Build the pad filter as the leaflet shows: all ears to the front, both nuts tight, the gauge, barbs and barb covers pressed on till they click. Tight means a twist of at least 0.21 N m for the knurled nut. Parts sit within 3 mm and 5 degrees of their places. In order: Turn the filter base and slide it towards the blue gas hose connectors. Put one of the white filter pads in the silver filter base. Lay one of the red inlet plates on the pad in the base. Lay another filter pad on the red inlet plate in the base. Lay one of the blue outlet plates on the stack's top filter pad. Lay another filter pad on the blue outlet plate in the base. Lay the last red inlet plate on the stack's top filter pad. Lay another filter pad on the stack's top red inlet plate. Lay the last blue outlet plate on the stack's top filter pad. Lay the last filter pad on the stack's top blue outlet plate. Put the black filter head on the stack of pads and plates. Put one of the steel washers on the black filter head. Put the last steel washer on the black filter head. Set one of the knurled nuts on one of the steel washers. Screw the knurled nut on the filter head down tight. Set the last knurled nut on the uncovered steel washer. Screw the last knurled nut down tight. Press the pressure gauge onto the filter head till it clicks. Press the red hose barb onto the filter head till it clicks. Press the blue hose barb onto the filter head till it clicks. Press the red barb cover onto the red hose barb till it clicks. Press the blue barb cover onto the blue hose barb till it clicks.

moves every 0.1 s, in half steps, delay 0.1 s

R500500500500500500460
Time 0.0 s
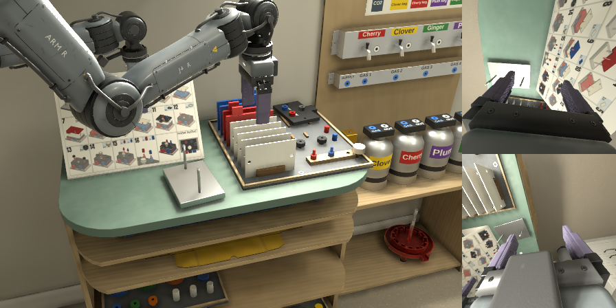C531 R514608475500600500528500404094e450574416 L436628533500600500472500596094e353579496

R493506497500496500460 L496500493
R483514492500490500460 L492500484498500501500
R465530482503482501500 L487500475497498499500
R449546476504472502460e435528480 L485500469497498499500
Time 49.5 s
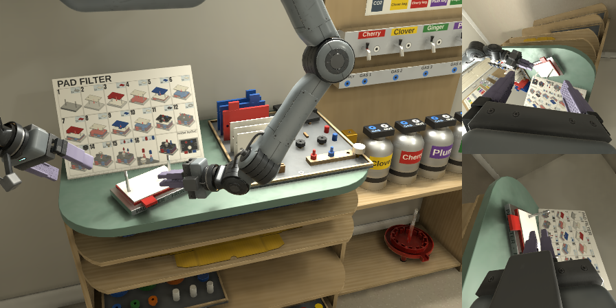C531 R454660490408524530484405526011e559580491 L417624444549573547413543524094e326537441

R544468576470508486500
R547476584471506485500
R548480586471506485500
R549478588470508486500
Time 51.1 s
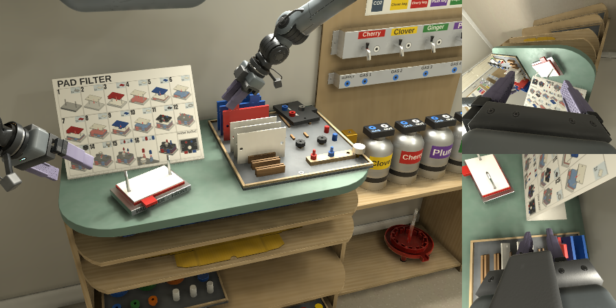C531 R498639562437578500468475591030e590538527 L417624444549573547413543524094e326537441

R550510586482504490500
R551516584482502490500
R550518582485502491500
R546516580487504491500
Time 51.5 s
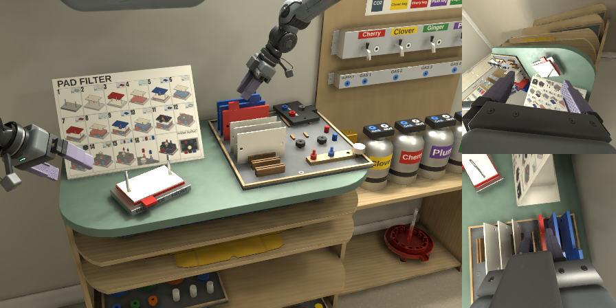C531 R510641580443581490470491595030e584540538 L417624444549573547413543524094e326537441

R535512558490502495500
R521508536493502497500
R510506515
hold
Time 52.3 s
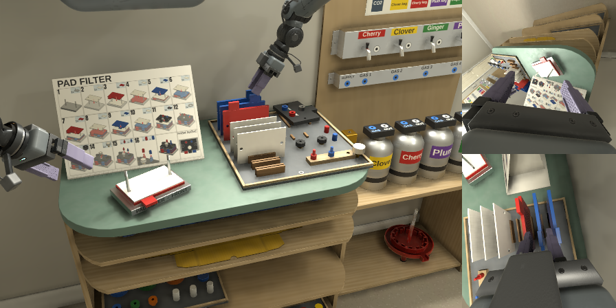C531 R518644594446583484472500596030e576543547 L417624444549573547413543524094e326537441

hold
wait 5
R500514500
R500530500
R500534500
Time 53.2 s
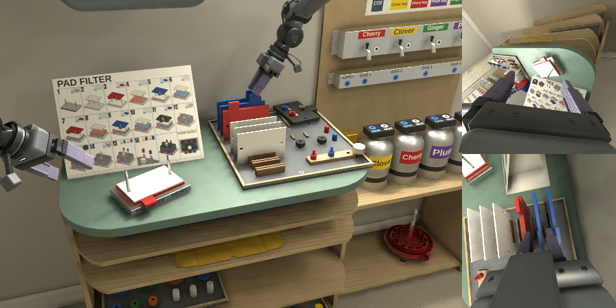C531 R518645594446583484472500596030e576543548 L417624444549573547413543524094e326537441

R500530500
R503520501502500499500
hold
R500500500
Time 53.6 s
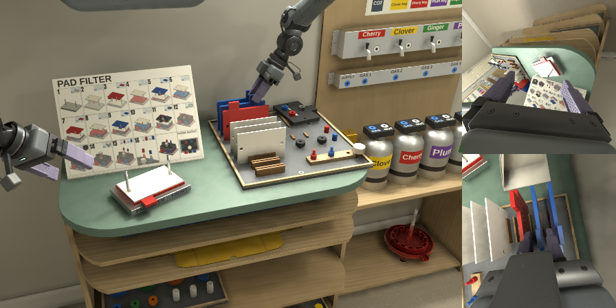C531 R518651594446583485472500596030e573547549 L417624444549573547413543524094e326537441

R500498500500500500470
R500500500
hold
hold
hold
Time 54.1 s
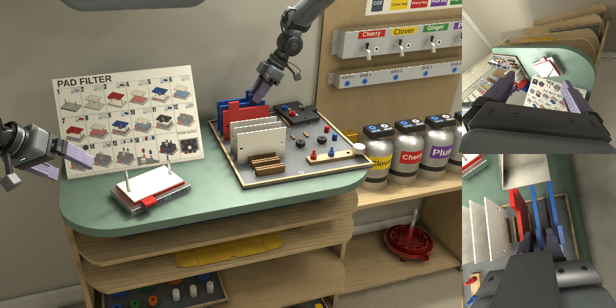C531 R518651594446583485472500596030e573547549 L417624444549573547413543524094e326537441

hold
hold
hold
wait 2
R500484500
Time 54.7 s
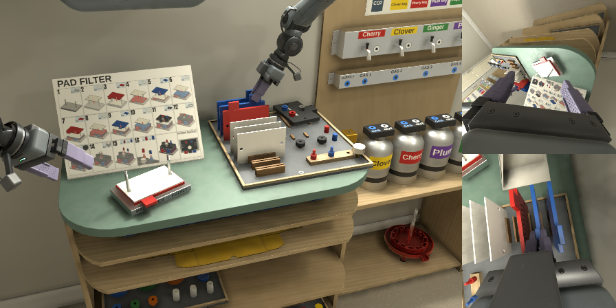C531 R518651594446583485472500596009e573547549 L417624444549573547413543524094e326537441

R499464498
R502436492508500502500
R507416481518500505500
R512416474525500510500
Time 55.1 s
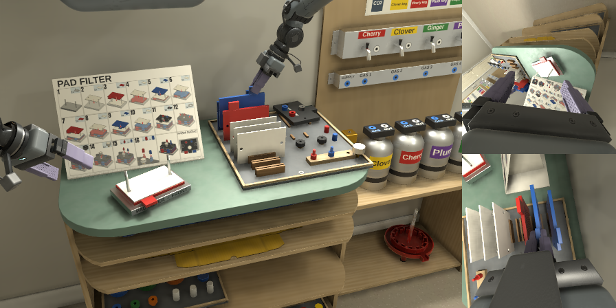C531 R518641593446583489472495596009e578542545 L417624444549573547413543524094e326537441

R510426467532500513500
R508442464534500512500
R510454463534498512500
R511466465535498513500
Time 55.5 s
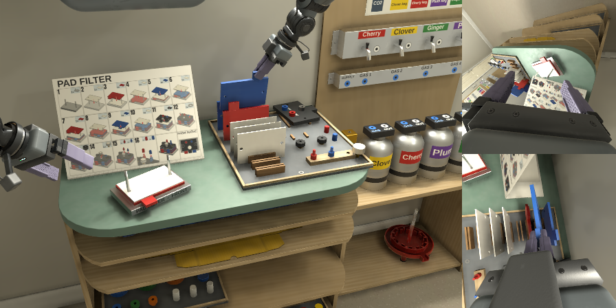C531 R520626586440580508473470592009e592528528 L417624444549573547413543524094e326537441

R514472458535498513500
R516476443533496515500
R516480428531492516500
R502492418531490516500
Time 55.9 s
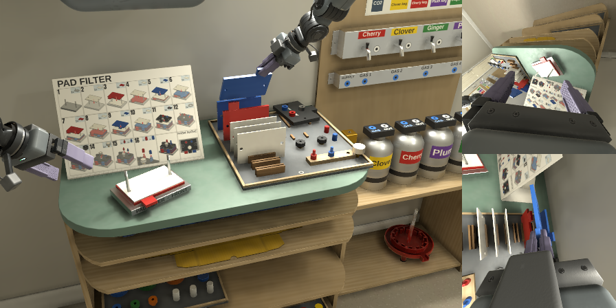C531 R523620575432569526475445580009e598515516 L417624444549573547413543524094e326537441

R482504412531490516500
R460518414527490516500
R442526421526490514500
R430530428523490514500
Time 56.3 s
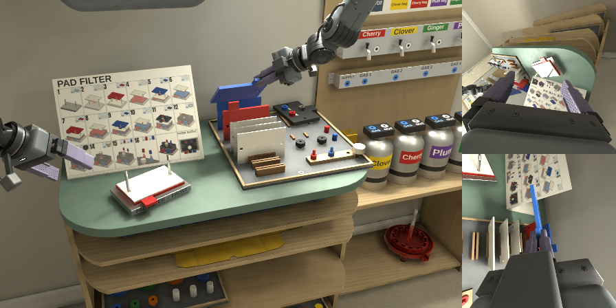C531 R518622556423554534477427564009e599513513 L417624444549573547413543524094e326537441

R429532429522492512500
R428532432522492512500e482584505
R427532430522490512500
R426530433522490512500
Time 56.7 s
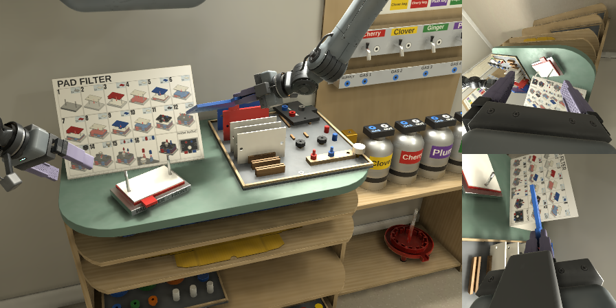C531 R502629541416540537480415548009e596530514 L417625444549573547413543524094e326537441

R429532429519492511500
R429532429520492513500
R429532429522492512500
R427532430522492512500
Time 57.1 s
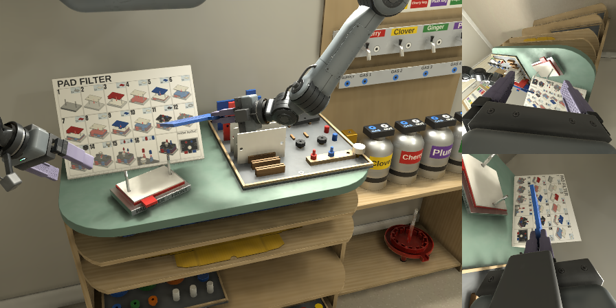C531 R486636525411526536486407532009e588549511 L417624444549573547413543524094e326537441

R430534431522492512500
R431536430522492512500
R436540429521490510500
R443546432521490510500
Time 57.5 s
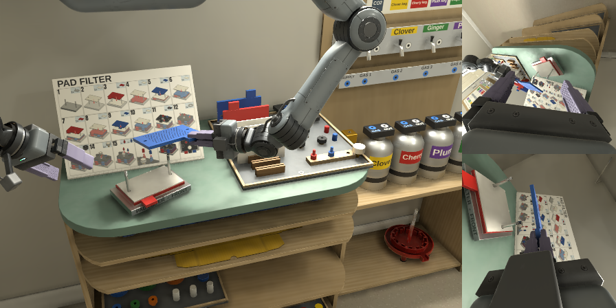C531 R470644510407512534493401515009e575568504 L417624444549573547413543524094e326537441

R451550439521492510500
R464540452515494509500
R478526469510496505500
R492512488
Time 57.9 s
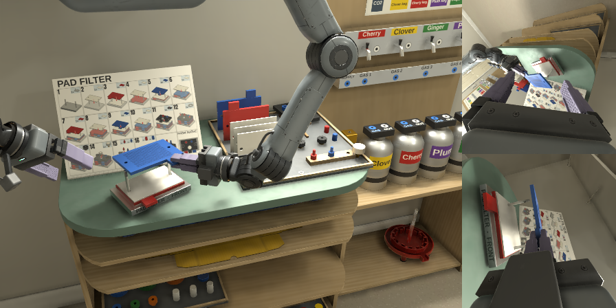C531 R460653498404501529499400502009e559581495 L417624444549573547413543524094e326537441

hold
R500500500
R500500500501500502500
hold
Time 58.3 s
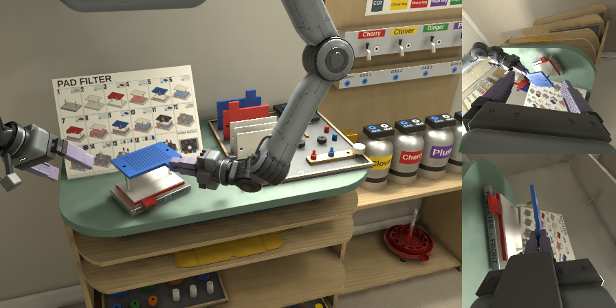C531 R460654497404501529499400500009e556582493 L417624444549573547413543524094e326537441

hold
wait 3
R501502502
R504506502501500502500
R501512502
